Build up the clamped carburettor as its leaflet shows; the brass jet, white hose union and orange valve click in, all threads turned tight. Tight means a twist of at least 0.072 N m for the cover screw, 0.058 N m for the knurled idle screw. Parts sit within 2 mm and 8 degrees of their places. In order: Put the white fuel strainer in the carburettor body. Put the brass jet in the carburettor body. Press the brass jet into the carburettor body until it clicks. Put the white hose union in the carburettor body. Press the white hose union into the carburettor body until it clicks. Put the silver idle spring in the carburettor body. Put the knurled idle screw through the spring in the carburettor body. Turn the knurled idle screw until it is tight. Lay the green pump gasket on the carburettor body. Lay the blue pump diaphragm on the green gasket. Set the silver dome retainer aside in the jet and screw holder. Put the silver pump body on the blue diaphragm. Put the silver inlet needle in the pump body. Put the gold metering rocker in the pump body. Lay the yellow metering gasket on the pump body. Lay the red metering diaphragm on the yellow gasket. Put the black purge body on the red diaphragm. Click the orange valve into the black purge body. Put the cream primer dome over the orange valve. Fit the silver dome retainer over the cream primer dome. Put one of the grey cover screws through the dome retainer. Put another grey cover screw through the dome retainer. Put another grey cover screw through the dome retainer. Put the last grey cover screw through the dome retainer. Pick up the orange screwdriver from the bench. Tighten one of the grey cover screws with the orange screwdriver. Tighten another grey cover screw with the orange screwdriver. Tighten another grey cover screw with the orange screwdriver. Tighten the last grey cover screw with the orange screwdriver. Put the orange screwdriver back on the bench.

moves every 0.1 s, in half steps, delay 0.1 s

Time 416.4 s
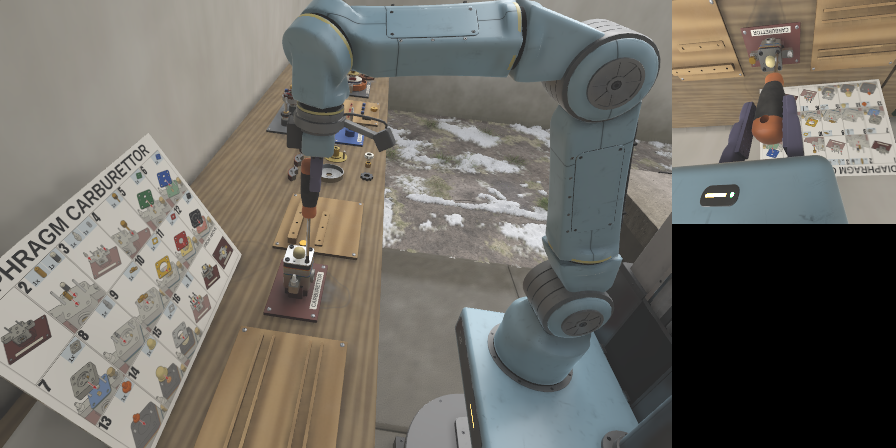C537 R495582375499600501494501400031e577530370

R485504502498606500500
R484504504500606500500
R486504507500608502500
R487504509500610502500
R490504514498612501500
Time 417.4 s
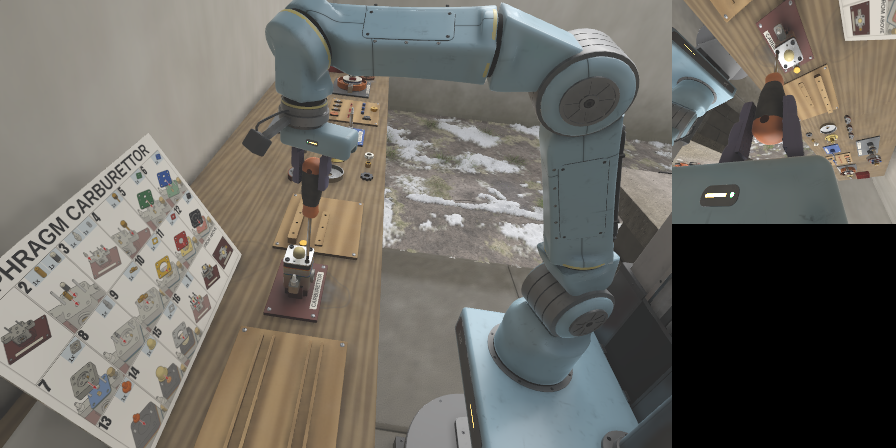C537 R490582380500600501412499548031e571532365

R507504512500612500500
R510504511500612500500
R512504509500610500500
R513504505500608500500
R514504503500604500500
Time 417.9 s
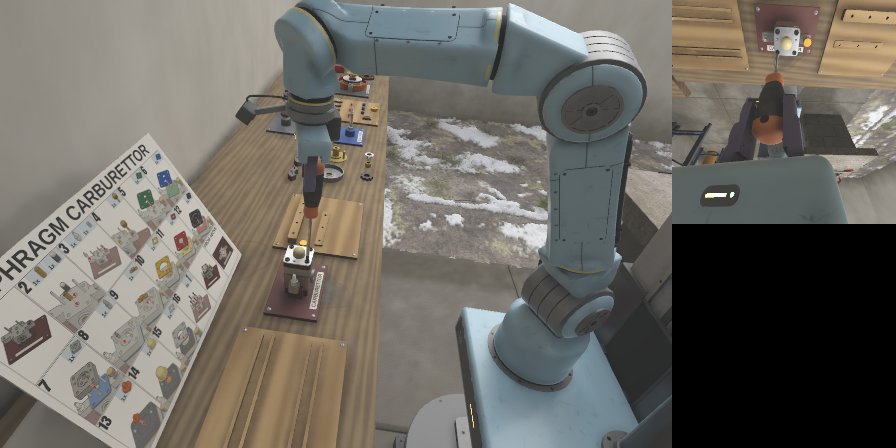C537 R492582383500600501494499600031e571532361

R511504499502582500500
R507504498502552500500
R504504499500540500500
R504504499500536500500
R503504497500536498500
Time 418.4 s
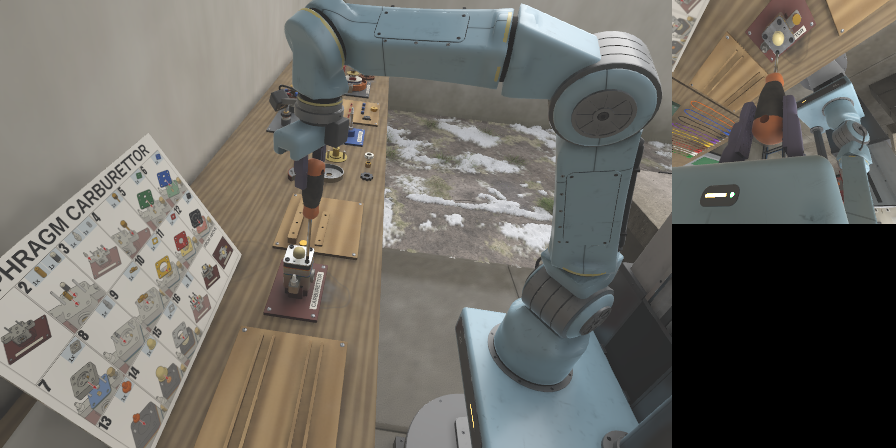C537 R495582383500600500556500583031e573532358

R503506497500536498500e492508467
R502504499500532500500e484516447
R503496497502518500500e488514456
R499488498502498500500e491508477
R495488503500464500500e494502499
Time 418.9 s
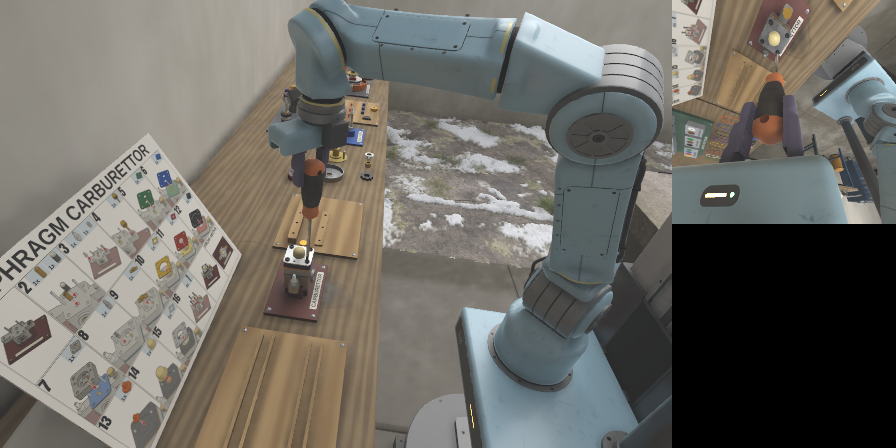C537 R496581383500600501576499565031e571534350

R491494504500434500500e496498516
R489498503500418500500e499496522
R487498501500404500500
R486500499500394500500
R485500494500392500500
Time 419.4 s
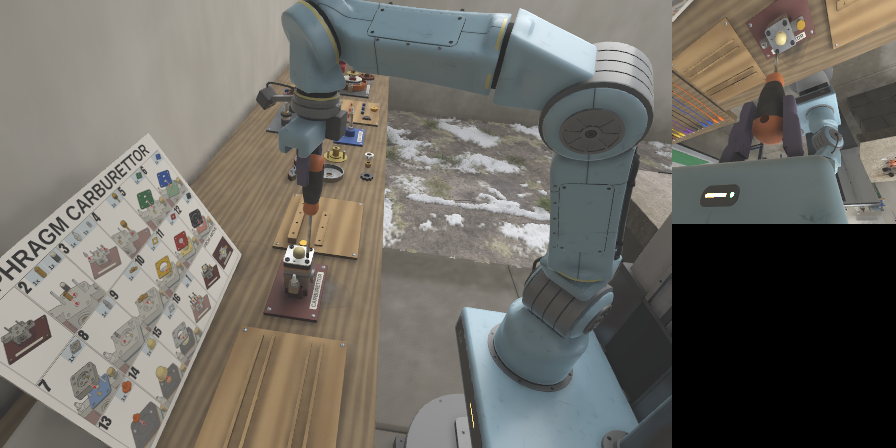C537 R494580383500600501524499597031e570534354

R485500492500392500500
R488498491500390500500
R491500487500388500500
R495500486500390502500
R496500483500388500500
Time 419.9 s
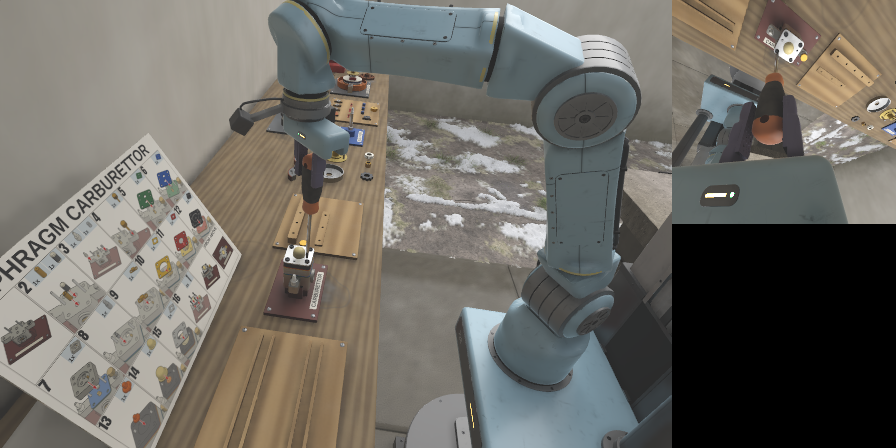C537 R490580381500600501430499571031e569533360

R500498484502390500500
R502500484502388500500
R507500487500390500500
R509500488500392498500
R511500488500392500500
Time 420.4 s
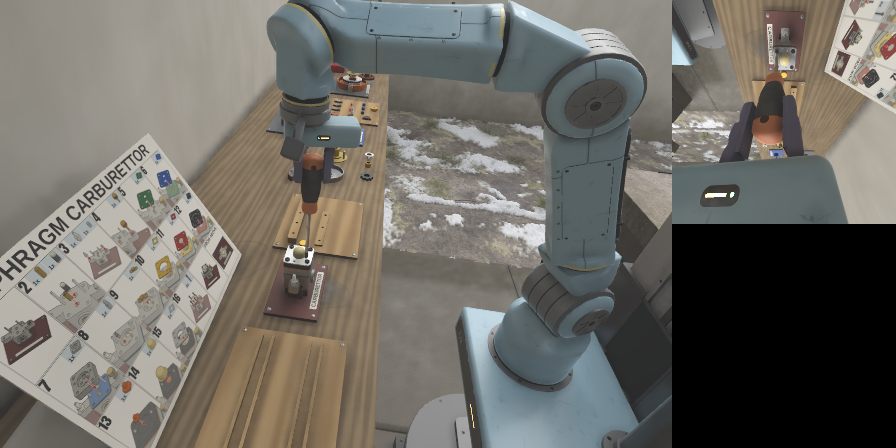C537 R490580377499600501403499475031e572532364

R515500491500392500500
R516500496502394500500
R515500498502392500500
R515498499500396500500
R514498503500400500500
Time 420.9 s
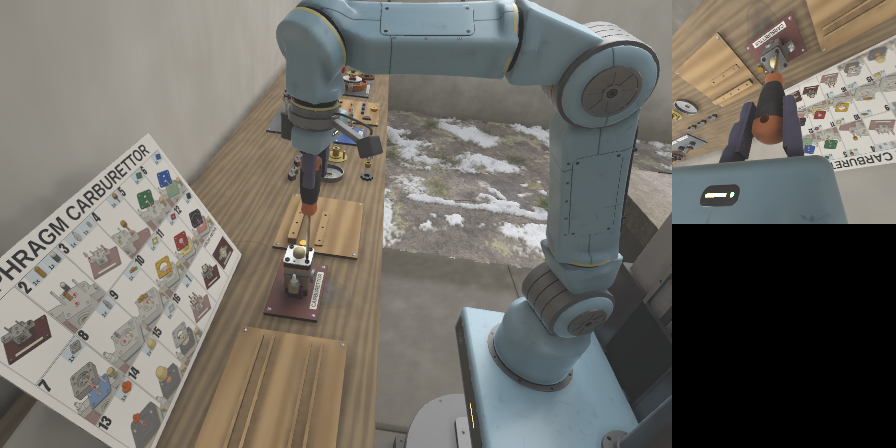C537 R494580375499600501470500405031e576530367

R513500505502400500500
R513500507502400500500
R510500509500402500500
R507500512500402500500
R505498514500402500500
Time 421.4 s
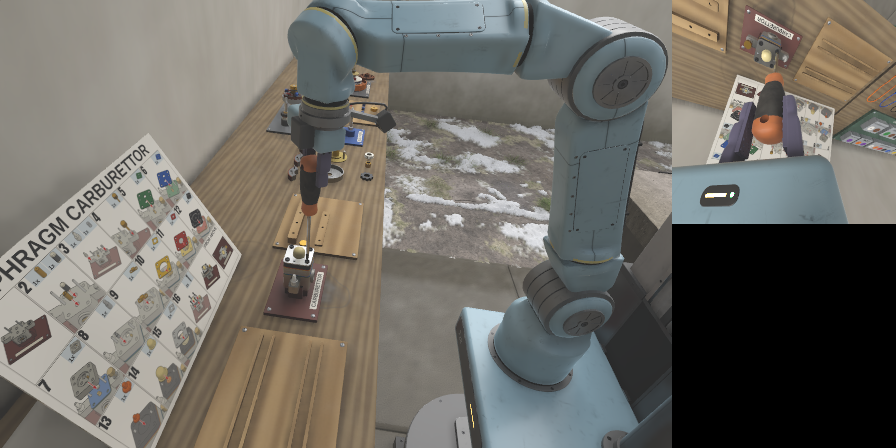C537 R497580377500600501559501419031e579529370

R503498513500400500500
R501498515500402500500
R499500514500400500500
R495500513500400500500
R493500513500404500500
